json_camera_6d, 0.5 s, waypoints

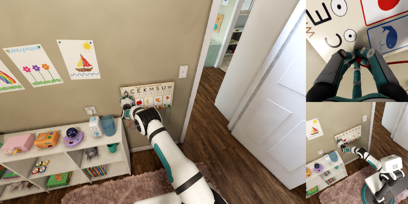R -234 -44 1127, -19 -54 82, -92 38 3, 9, tips 0 -12 146, 15 -6 146, 9 11 146, -6 9 147, -9 -4 145. Base. Head -12 40. Camera 1668, 0 -77 -64
{"arm": {"position": [-0.234, -0.044, 1.127], "rotation": [0.327, 0.752, 0.572, -0.925, 0.380, 0.030], "gripper": 0.009, "thumb": [0.000, -0.012, 0.146], "index": [0.015, -0.006, 0.146], "middle": [0.009, 0.011, 0.146], "ring": [-0.006, 0.009, 0.147], "little": [-0.009, -0.004, 0.145]}, "base": [0.000, 0.000, 0.000], "head": [-0.208, 0.698]}

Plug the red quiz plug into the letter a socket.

{"arm": {"position": [-0.236, -0.048, 1.131], "rotation": [0.326, 0.751, 0.574, -0.925, 0.380, 0.028], "gripper": 0.000, "thumb": [0.000, 0.002, 0.137], "index": [-0.006, 0.002, 0.133], "middle": [-0.004, -0.005, 0.133], "ring": [0.008, -0.010, 0.132], "little": [0.010, 0.003, 0.133]}, "base": [0.001, 0.000, 0.000], "head": [-0.207, 0.699]}
